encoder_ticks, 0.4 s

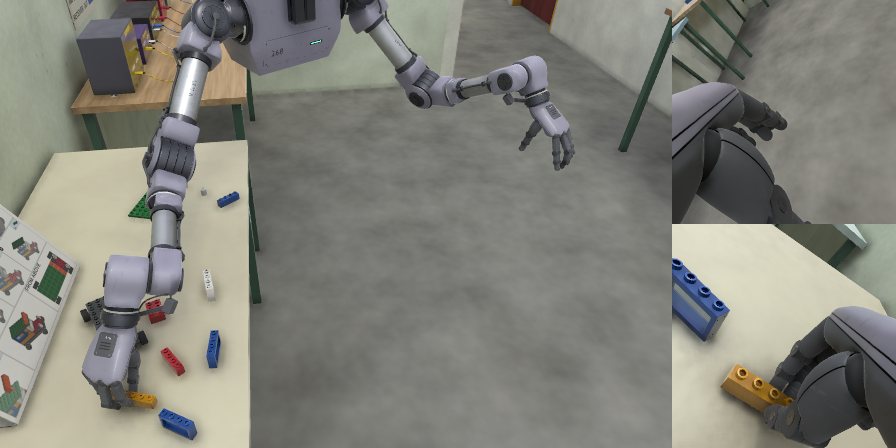R joints 31 38 46 12 -48 32, 536 -708 24, 3 -3 -100, 66 -75 5, 10, tips 15 34 124, 21 58 125, 5 59 125, -11 40 63, -27 38 57. L joints 26 26 93 25 -82 1, 592 425 134, 0 0 -100, -100 0 0, 96, tips 15 12 123, 26 -105 124, 5 -106 125, -16 -106 122, -40 -102 103. Torso joints 387. Base. Camera 1191 -735 846, -62 48 -62, 61 79 0
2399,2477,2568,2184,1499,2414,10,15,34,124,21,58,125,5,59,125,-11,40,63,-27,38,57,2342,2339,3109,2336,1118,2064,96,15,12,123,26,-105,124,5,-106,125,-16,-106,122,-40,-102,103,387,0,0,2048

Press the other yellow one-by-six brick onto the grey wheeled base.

2316,2498,2765,2153,1349,2552,0,19,64,110,20,41,118,5,46,118,-11,40,59,-27,38,54,2342,2339,3109,2337,1118,2064,96,15,12,123,26,-105,124,5,-106,125,-16,-106,122,-40,-102,103,387,0,0,2048
